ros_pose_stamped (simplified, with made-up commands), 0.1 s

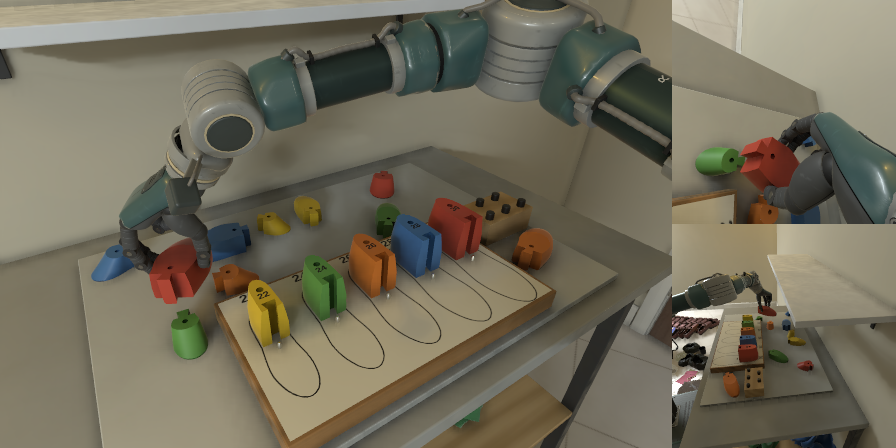R 615 96 909, 10 -15 -98, 68 73 -4, 49, tips 15 14 125, 24 78 126, 7 79 125, -10 41 58, -22 41 52. Base. Camera 167 221 1226, 63 -56 -54, -67 -74 -1
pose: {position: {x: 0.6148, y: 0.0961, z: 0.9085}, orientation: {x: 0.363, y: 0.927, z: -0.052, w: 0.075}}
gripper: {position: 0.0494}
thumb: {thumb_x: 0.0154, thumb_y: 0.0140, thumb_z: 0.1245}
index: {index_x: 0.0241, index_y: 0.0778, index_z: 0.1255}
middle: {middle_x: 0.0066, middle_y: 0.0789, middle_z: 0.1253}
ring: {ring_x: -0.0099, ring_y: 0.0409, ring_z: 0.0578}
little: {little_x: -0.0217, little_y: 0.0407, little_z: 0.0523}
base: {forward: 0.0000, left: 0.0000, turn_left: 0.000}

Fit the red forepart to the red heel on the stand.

pose: {position: {x: 0.5953, y: 0.0647, z: 0.9251}, orientation: {x: 0.467, y: 0.879, z: -0.070, w: 0.061}}
gripper: {position: 0.0348}
thumb: {thumb_x: 0.0174, thumb_y: 0.0470, thumb_z: 0.1164}
index: {index_x: 0.0218, index_y: 0.0610, index_z: 0.1226}
middle: {middle_x: 0.0060, middle_y: 0.0612, middle_z: 0.1201}
ring: {ring_x: -0.0100, ring_y: 0.0415, ring_z: 0.0567}
little: {little_x: -0.0215, little_y: 0.0412, little_z: 0.0512}
base: {forward: -0.0001, left: 0.0000, turn_left: 0.000}
